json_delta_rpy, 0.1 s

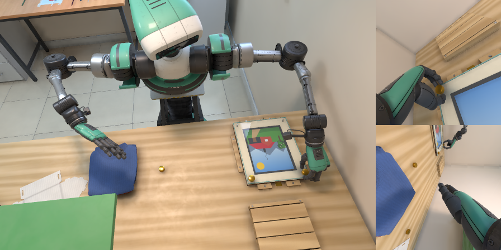R 497 -293 190, 76 -12 -64, 17 99 1, 30, tips 55 104 74, 27 144 97, 5 153 102, -18 145 97, -40 123 85. L 553 489 39, -1 1 -100, -99 -12 1, 26, tips 16 -26 124, 25 -66 126, 6 -68 125, -10 -42 56, -22 -42 51. Base. Camera 888 55 922, -57 -1 -82, 7 100 -6

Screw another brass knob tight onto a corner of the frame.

{"left": {"position": {"x": -0.6, "y": 0.1, "z": 0.6}, "rotation": {"roll": 0.3, "pitch": -0.4, "yaw": 10.7}, "grip": 0.29, "index": {"index_x": -1.0, "index_y": 0.6, "index_z": 0.0}, "ring": {"ring_x": 0.0, "ring_y": 0.0, "ring_z": 3.0}, "little": {"little_x": -1.0, "little_y": 0.0, "little_z": 2.0}}}
